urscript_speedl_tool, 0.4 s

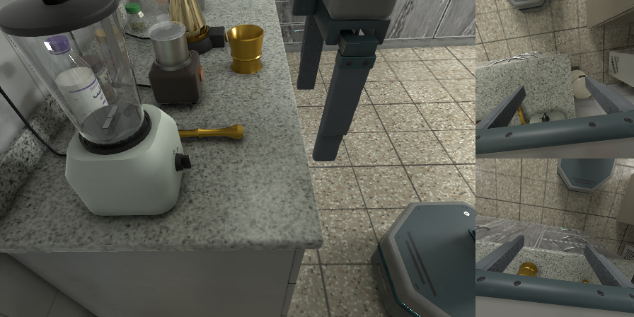R 272 188 701, 0 100 0, -1 0 -100, 128. L 87 235 294, -3 100 0, -1 0 -100, 128. Camera 459, -3 73 68, 100 5 0

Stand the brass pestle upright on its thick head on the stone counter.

speedl(in_tool([0.000, 0.000, 0.000, 0.00, 0.00, 0.00]), a=5) # right
rq_move(0) # right
speedl(in_tool([-0.112, -0.155, 0.091, -0.01, -0.65, -0.01]), a=5) # left
rq_move(70) # left
